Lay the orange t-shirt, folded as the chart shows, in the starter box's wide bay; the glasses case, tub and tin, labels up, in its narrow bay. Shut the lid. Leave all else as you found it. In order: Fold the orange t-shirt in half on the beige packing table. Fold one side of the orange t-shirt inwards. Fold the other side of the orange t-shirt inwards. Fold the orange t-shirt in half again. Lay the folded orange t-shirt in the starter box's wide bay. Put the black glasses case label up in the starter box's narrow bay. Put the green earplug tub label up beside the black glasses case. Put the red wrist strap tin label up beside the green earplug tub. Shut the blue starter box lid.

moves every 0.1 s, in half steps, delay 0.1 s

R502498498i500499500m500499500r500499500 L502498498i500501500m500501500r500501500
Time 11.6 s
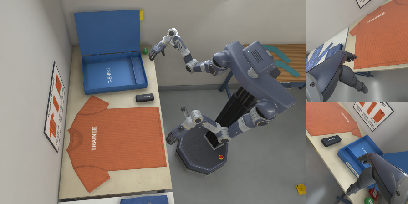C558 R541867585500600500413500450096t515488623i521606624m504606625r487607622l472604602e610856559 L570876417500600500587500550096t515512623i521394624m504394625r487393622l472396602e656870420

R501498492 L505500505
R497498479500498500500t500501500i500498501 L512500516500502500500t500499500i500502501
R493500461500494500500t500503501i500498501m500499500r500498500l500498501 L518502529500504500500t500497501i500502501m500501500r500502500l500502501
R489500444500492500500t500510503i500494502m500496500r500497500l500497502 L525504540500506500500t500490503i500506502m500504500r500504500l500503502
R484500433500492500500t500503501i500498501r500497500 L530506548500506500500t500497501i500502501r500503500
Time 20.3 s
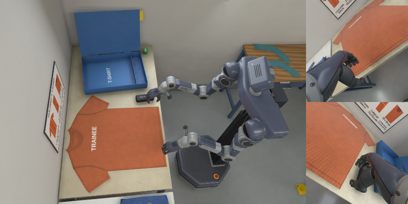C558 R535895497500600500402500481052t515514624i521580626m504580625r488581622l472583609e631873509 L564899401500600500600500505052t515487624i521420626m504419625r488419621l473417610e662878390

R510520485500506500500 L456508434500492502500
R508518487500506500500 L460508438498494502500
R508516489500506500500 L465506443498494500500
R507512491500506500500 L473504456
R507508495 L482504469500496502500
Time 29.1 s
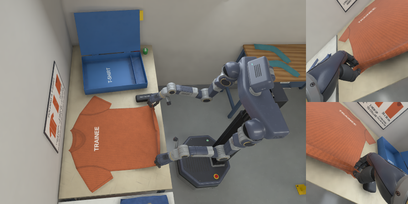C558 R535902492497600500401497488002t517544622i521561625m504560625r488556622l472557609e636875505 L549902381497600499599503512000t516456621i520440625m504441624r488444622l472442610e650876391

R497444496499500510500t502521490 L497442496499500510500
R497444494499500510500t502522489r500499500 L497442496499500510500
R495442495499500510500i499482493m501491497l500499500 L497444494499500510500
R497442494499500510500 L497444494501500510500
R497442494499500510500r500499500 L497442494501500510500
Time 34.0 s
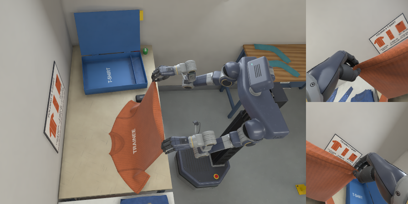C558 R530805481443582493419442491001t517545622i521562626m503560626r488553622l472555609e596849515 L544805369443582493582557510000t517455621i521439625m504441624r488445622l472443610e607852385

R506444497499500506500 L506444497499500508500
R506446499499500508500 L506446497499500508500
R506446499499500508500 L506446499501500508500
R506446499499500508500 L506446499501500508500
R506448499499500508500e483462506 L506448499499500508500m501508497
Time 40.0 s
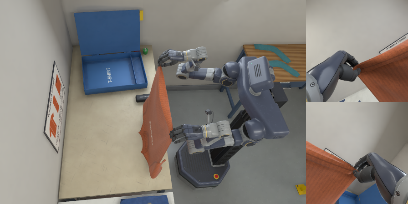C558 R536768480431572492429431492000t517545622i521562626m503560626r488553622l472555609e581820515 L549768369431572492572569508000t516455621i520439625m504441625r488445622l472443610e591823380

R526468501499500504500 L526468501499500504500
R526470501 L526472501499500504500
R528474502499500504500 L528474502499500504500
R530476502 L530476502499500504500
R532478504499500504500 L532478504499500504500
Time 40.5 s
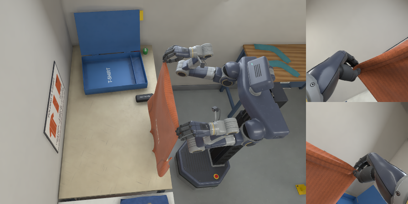C558 R542760481429570492431428492000t517545622i521562626m503560626r488553622l472555609e580813514 L555760369429570491569572508000t516455621i520438626m504441625r488445622l472443610e589815379

R534480504499500506500 L534480502501500504500
R538482505 L538478503501500506500e509482443
R540482503499500504500e501478508 L540480503499500506500e533486367
R542482501501500506500e505474521 L542486501499500504500e544484363
R542486501e510474532 L542490499e544476397
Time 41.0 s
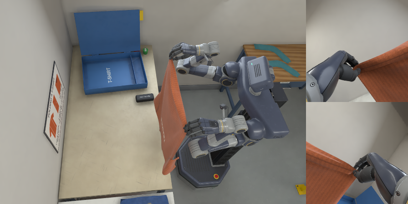C558 R551755482426567491434425492000t517545622i521562626m503560626r488553622l472555609e579806515 L564754371426566491566575508000t516454621i520438626m504441625r488445622l472443610e592809365

R538490505499500504500e512476534 L540490503501502504500e540478425
R529492508e513480528 L531492506e531486448
R522496505e507488523 L521496507500500502500e518488470
R512498502 Le510496485
hold
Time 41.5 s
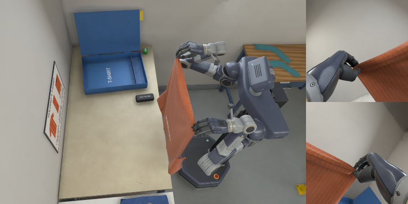C558 R559752483424564491436423492000t518546622i521562626m503560626r488553622l472555609e582800523 L573752371424564491564577508000t516454621i520438626m504441625r488445622l472443610e601803346

L502498498
hold
hold
hold
R506496503
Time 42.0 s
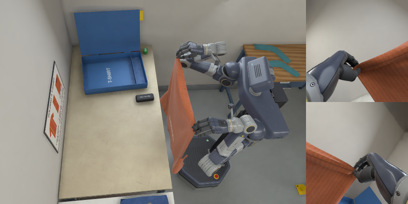C558 R559752483424565491436424492000t518546622i521562626m503560626r488553622l472555609e582800523 L573752371424564491564577508000t516454621i520438626m504441625r488445622l472443610e602803345

R506496503 L506498501
hold
hold
R504498501500500502500
hold
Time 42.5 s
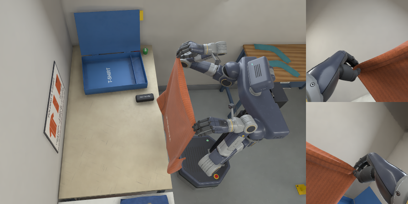C558 R560752483424565491436424492000t518546622i521562626m503560626r488553622l472555609e582799523 L573752371424564491564577508000t516454621i520438626m504441625r488445622l472443610e602803345

hold
hold
hold
hold
hold
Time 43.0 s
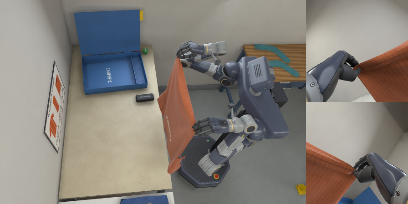C558 R560752483424564491436423492000t518546622i521562626m503560626r488553622l472555609e582799523 L573752371424564491564577508000t516454621i520438626m504441625r488445622l472443610e602803345

hold
hold
hold
hold
hold
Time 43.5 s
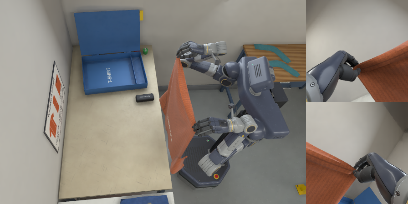C558 R560752483424564491436423492000t518546622i521562626m503560626r488553622l472555609e582800523 L573752371424564491564577508000t516454621i520438626m504441625r488445622l472443610e602803345

hold
hold
hold
hold
hold
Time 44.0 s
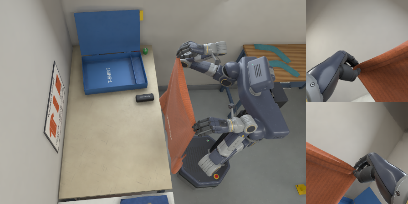C558 R560752483424564491436423492000t518546622i521562626m503560626r488553622l472555609e582799523 L573752371424564491564577508000t516454621i520438626m504441625r488445622l472443610e602803345

hold
hold
hold
hold
hold
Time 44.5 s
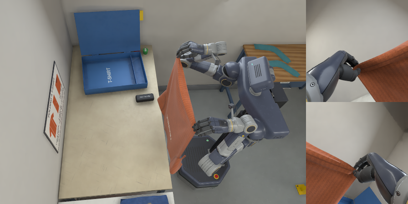C558 R560752483424564491436423492000t518546622i521562626m503560626r488553622l472555609e582799523 L573752371424564491564577508000t516454621i520438626m504441625r488445622l472443610e602803345

hold
hold
hold
hold
hold
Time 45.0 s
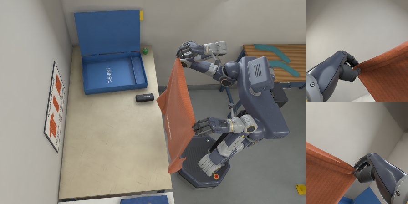C558 R560752483424564491436423492000t518546622i521562626m503560626r488553622l472555609e582799523 L573752371424564491564577508000t516454621i520438626m504441625r488445622l472443610e602803345

hold
hold
hold
hold
hold
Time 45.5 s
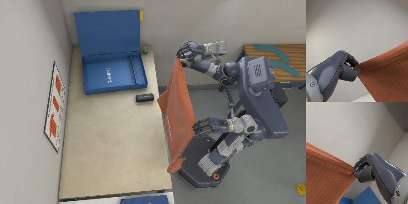C558 R560752483424564491436423492000t518546622i521562626m503560626r488553622l472555609e582799523 L573752371424564491564577508000t516454621i520438626m504441625r488445622l472443610e602803345

hold
hold
hold
hold
hold
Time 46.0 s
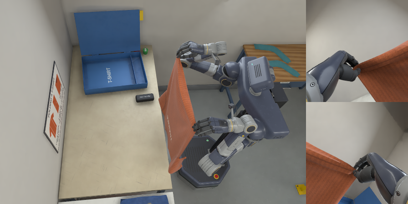C558 R560752483424564491436423492000t518546622i521562626m503560626r488553622l472555609e582799523 L573752371424564491564577508000t516454621i520438626m504441625r488445622l472443610e602803345

hold
hold
hold
hold
hold
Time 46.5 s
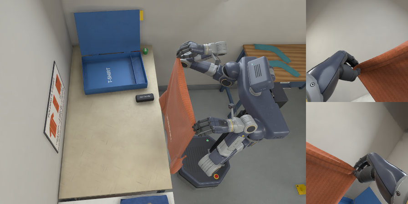C558 R560752483424564491436423492000t518546622i521562626m503560626r488553622l472555609e582799523 L573752371424564491564577508000t516454621i520438626m504441625r488445622l472443610e602803345

hold
hold
hold
hold
hold
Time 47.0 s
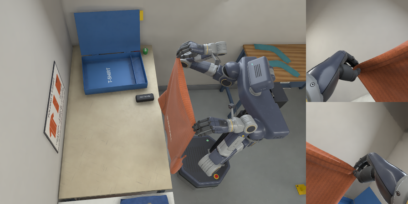C558 R560752483424564491436423492000t518546622i521562626m503560626r488553622l472555609e582799523 L573752371424564491564577508000t516454621i520438626m504441625r488445622l472443610e602803345

R502508500e503510508 L502508500e507510491
R502520500e508518519 L502520500e514522482
R502532500e514528530 L502530500e519532478
R502538500e519532537 L502538500e526538473
R498540500e521532537 L498540500e532542470
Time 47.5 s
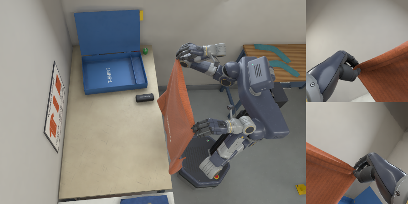C558 R559756483424564491436423492000t518546622i521562626m503560626r488553622l472555609e584803527 L573756371424564491564577508000t516454621i520438626m504441625r488445622l472443610e604807342

R496536499e523530537 L494536499e534538470
R486528500500500498500e522524533 L486528498500500498500e532528474
R476524499501500496500e516524518 L478522497e529524476
R464520495e507528505 L466520496501502496500e527522481
R456518494501500496500 L456518494e517524492
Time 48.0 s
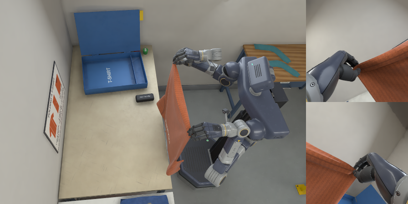C558 R556765483425565492435424492000t518546622i521562626m503560626r488553622l472555609e589810536 L569765371425565491564576508000t516454621i520438626m504441625r488445622l472443610e613815335

R452514496 L450516494500500498500
R450514496500500498500 L448514495500500498500
R452516496498500498500 L452516496501500496500
R454518496500500498500 L456518496
R460520495500500498500 L460520497500500498500
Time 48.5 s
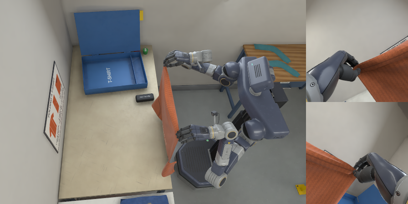C558 R542770481427568492433427492000t518545622i521562626m503560626r488553622l472555609e589817534 L555770369427568491568573508000t516454621i520438626m504441625r488445622l472443610e614821335

R462522495500500498500 L462522495500500498500
R464524495500500498500e500530486 L464524495500500498500
R464524497500500498500e500532484 L464524495500500498500e496528518
R464526497500500498500 L464526495500500498500
R464528497500500498500 L466526498500500498500
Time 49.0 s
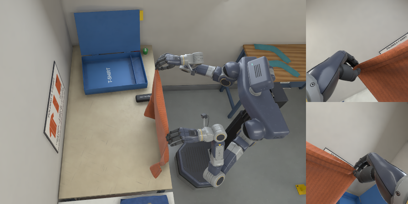C558 R531777479429570492431428492000t518545622i521562626m503560626r488553622l472555609e589824531 L544777368429570492570571508000t516454621i520438626m504441625r488445622l472443610e614827338

R466528498498500498500 L466528498500498498500
R466528496498500498500 L466528496500500498500
R466528496500500498500 L466528496500500498500
R466528496500500498500 L466528496500500498500
R466528496500500498500 L466528498500500498500
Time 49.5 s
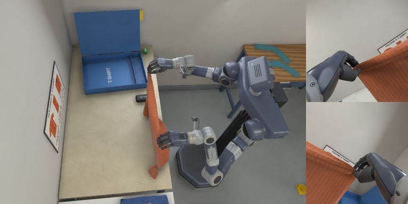C558 R520785478431572492429430492000t517545622i521562626m503560626r488553622l472555609e590830529 L534785367431572492571569508000t516454621i520438626m504441625r488445622l472443610e614833341

R466528498500500498500 L466528496500500498500
R468528498500500498500 L466528496500500498500
R468528496500500498500e502508498 L466530498500500498500
R466528496500500498500 L468530498500500498500
R466528498500500498500 L468528496500500498500
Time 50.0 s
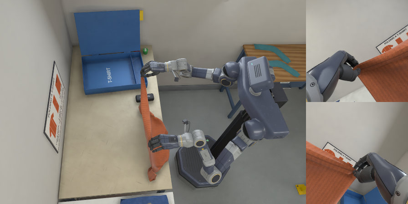C558 R510794477433574492427433491000t518545622i521562626m503560626r488553622l472555609e591833527 L524794366433574492573567508000t516454621i520438626m504441625r488445622l472443610e614837344

R468530496500500498500 L468528496500500498500e499504504
R468530498500500498500 L466530496500500498500
R468530498500500498500 L468530496500498498500
R468530498500500498500 L468530498500500498500
R468530496500500498500 L468530498500500498500
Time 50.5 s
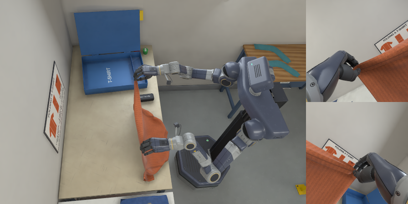C558 R501802476435576493425435491000t518545622i521562626m503560626r488553622l472555609e591836525 L514802364435576492575565509000t516454621i520438626m504441625r488445622l472443610e614839346

R468530496500500498500 L468530496
R468530496500500498500 L468530496500500498500
R468530496500500498500 L468530496500500498500
R468532496 L468530496502500498500
R470532498500500498500 L470532498500500498500
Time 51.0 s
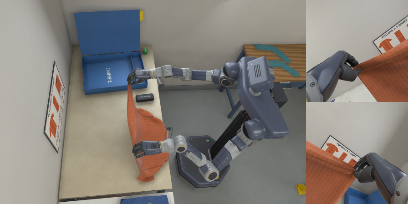C558 R491811475437577493423437491000t518545622i521562626m503560626r488553622l472555609e590837521 L504811363437577492577564509000t516455621i520438626m504441625r488445622l472443610e612840349

R472530498 L472530498500500498500
R474526499500500498500 L474526497
R482520500 L482520498
R488512498 L488512498500500500500
L496504499
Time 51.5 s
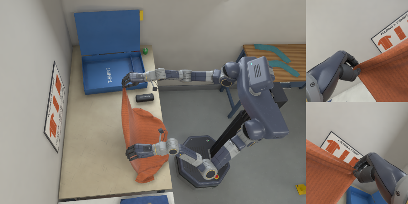C558 R483819474439579493422438490000t517545622i521562626m503560626r488553622l472555609e589837519 L496819362438578493578562509000t516455621i520439626m504441625r488445622l472443610e611841351

R502500500
L504498501
hold
hold
hold
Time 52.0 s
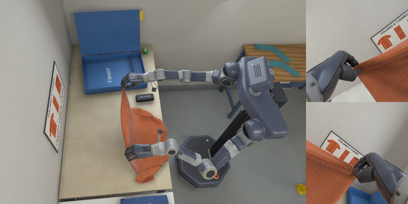C558 R482820474439579493422438490000t517545622i521562626m503560626r488553622l472555609e589838518 L496820362438578493578562509000t516455621i520439626m504441625r488445622l472443610e610841351

R502498500
R500498498 L502498498
hold
hold
L502498500
R504498503
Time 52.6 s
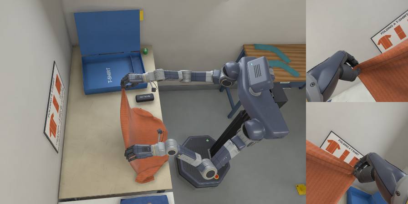C558 R482820473439579493422438490000t517545622i521562626m503560626r488553622l472555609e589838518 L495820362438579493578562509000t516455621i520439626m504441625r488445622l472443610e610841351

hold
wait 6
R504498501 L504498501
R506498501e497494504 L506498501 B501500500
R508498501 L508498501 B502500500
R508498501 L508498501 B503500500
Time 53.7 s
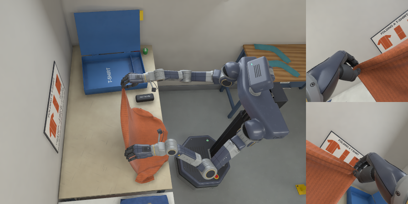C558 R482820474439579493422438490000t517545622i521562626m503560626r488553622l472555609e589837519 L496820362438578493578562509000t516455621i520439626m504441625r488445622l472443610e610841351

R510500499 L510500501 B504500500
R512498500 L512498500 B505499500
R516498502 L516498500e505498493 B506499500
R518498504 L518498502500500498500 B507500500
R520500503 L520498503 B508500500
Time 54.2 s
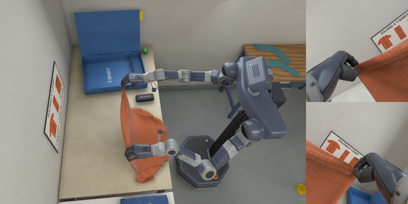C558 R482820474438579493422438490000t518545622i521562626m503560626r488553622l472555609e588838520 L496820362438578493578562509000t516455621i520439626m504441625r488445622l472443610e609842350

R520498499 L520500501 B509499500
R520498501 L522500501 B510499500
R524500503 L524498503 B511500500
R526498503 L524498503 B511500500
R528498502 L526498499 B512499500
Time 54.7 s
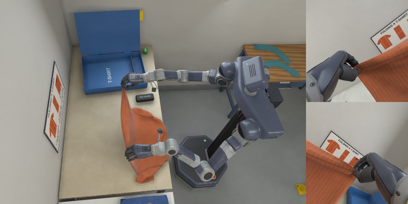C558 R482820474438579493422438490000t517545622i521562626m503560626r488553622l472555609e585841520 L496820362439579493578561509000t516455621i520439626m504441625r488445622l472443610e607844349

R530498502 L530498500 B513499500
R530498502 L530498504 B514499500
R530500502 L530500504 B514499500
R530500502 L532498502 B515499500
R532498502 L534498502 B515500500
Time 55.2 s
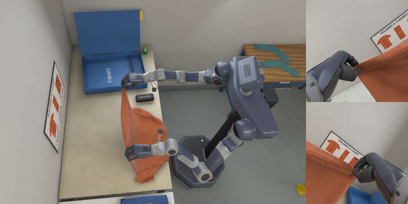C558 R482820474438578493422438490000t517545622i521562626m503560626r488553622l472555609e581845521 L496820362439579493578561509000t516455621i520439626m504441625r488445622l472443610e604847348

R534498502e509506509 L534498500 B516499500
R536498503 L534498500 B516499500
R536498503 L534498502 B516499500
R536498503 L536498505 B516499500
R538498503 L538500501 B517499500
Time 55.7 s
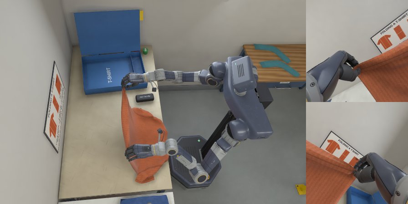C558 R483820474438578493422438490000t517545622i521562626m503560626r488553622l472555609e576848523 L496820362439579493578561509000t516455621i520439626m504441625r488445622l472443610e599851347

R536498503 L536498503e519508494 B517499500
R536500501 L536498503e517508494 B517499500
R536500503 L536498503e516510498 B517499500
R536498503 L536500503e516512500 B518499500
R538498503 L536498503 B517499500
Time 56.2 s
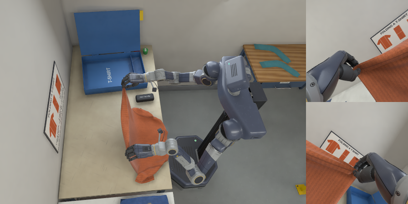C558 R483820474438578493422438490000t518545622i521562626m503560626r488553622l472555609e571851523 L496820363439579493578561509000t516455621i520439626m504441625r488445622l472443610e595855346

R536500503 L536500503 B517499500
R536498503 L536498501 B517499500
R536498503 L536498501 B517499500
R534498502e509504505 L534498502 B516500500
R534498502e507502507 L534498502 B515500500
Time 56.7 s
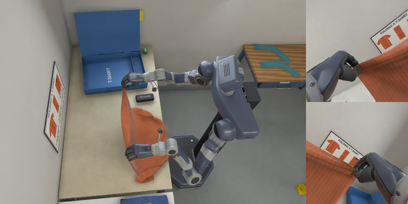C558 R483820474438578493422438490000t517545622i521562626m503560626r488553622l472555609e566855523 L496820363439579493578561509000t516455621i520439626m504441625r488445622l472443610e590858347

R534498502 L532498502 B515499500
R532498502 L532498502 B515499500
R530500504 L530498502 B514499500
R528500502 L528500502 B513499500
R528498502 L528498502 B512499500
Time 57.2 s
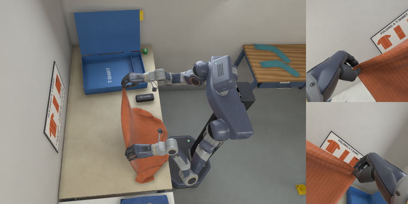C558 R483820474438578493422438490000t517545622i521562626m503560626r488553622l472555609e560857524 L496820363439579493578561509000t516455621i520439626m504441625r488445622l472443610e586860347

R528498502 L528498502 B512500500
R526498501 L526498501 B511500500
R522498501 L522500501 B511499500
R520500501 L520498501 B510499500
R520500503 L520498503 B509499500
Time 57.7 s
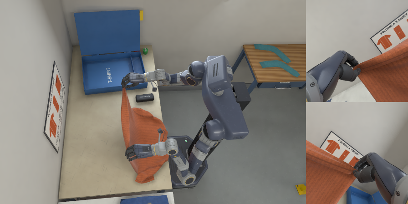C558 R483820474438578493422438490000t518545622i521562626m503560626r488553622l472555609e556858523 L496820363439579493578561509000t516455621i520439626m504441625r488445622l472443610e583862347

R518498502 L518498502 B507500500
R518496500 L518498500e510500497 B507500500
R516498500 L516498500e510500497 B506500500
R512500500 L512498500e506502499 B505499500
R508500501 L508500501e502502500 B504500500
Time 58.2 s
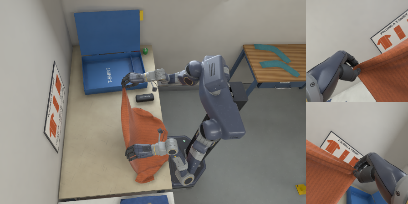C558 R483820474438578493422438490000t518545622i521562626m503560626r488553622l472555609e554859523 L496820362439579493578561509000t516455621i520439626m504441625r488445622l472443610e581863347

R508498503 L508498503e500502498
R506498501 B501500500
hold
hold
hold
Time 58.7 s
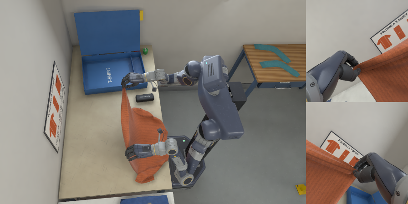C558 R483820474438579493422438490000t517545622i521562626m503560626r488553622l472555609e553860523 L496820363439579493578561509000t516455621i520439626m504441625r488445622l472443610e580863347

hold
hold
hold
R498504500 L498504500
R490510499500500498500 L490510499500500498500
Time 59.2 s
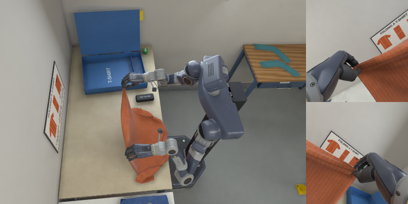C558 R483820474438579493422438490000t518545622i521562626m503560626r488553622l472555609e553860523 L496820363439579493578561509000t516455621i520439626m504441625r488445622l472443610e580863347

R480518497501500496500 L480518497501500496500
R474522497501500494500 L474524497501500494500
R468528496501500494500 L470528496501500494500
R466528496501500494500 L466528496501500494500
R466530498501500494500 L466530496501500494500
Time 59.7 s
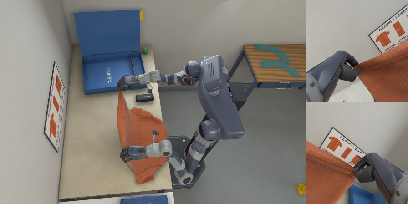C558 R476827473443582494419442490001t517545622i521562626m503560626r488553622l472555609e553860521 L489827362443582493581557510000t516455621i520439625m504441625r488445622l472443610e580864348

R466530498499500494500 L466528496501500494500
R466530496499500494500 L468530496501500494500
R466528496501500492500 L466530496501500494500
R466528498501500492500 L466530496501500494500
R466530498501500494500e490492501 L467528494501500494500
